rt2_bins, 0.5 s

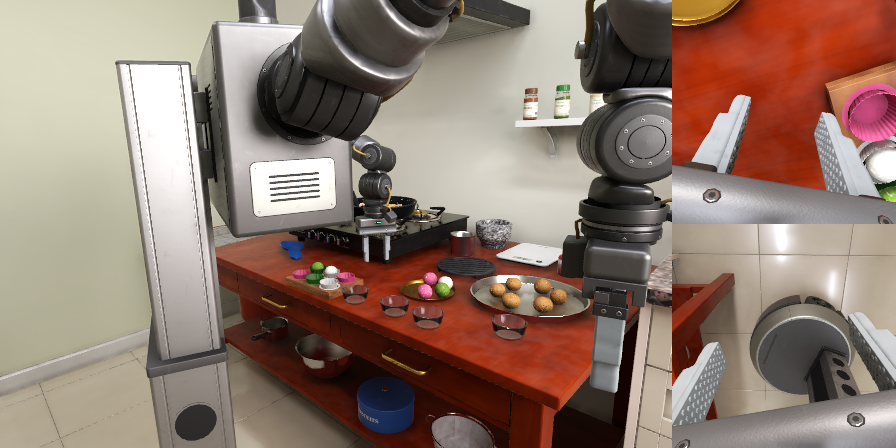R 281 -461 224, 1 0 -100, -82 -57 -1, 92. L 422 348 87, -1 0 -100, -99 17 1, 50. Base. Camera -105 -727 451, 34 91 -21, 93 -36 -4

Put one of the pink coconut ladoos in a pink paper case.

0 128 128 128 128 128 128 41 202 78 125 129 128 169 139 128 128 128
